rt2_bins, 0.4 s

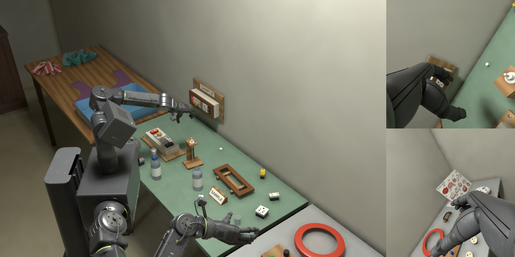R 494 -213 406, 59 72 -37, 75 -65 -9, 81, tips 13 -10 103, 18 89 104, 3 90 105, -11 90 102, -24 88 86. L 286 659 234, -2 34 -94, -88 -45 -14, 57, tips 12 -4 105, 20 -74 105, 5 -74 105, -8 -34 55, -18 -33 50. Base. Camera 384 -1130 1378, -3 83 -56, 100 1 -4

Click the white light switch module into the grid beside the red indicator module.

0 128 128 128 128 128 128 0 128 128 128 128 128 128 128 128 128 128 128 128 128 128 128 185 80 110 129 131 115 73 128 128 128 128 128 128 128 128 128 128 128 128 128 128 128 128 128 128
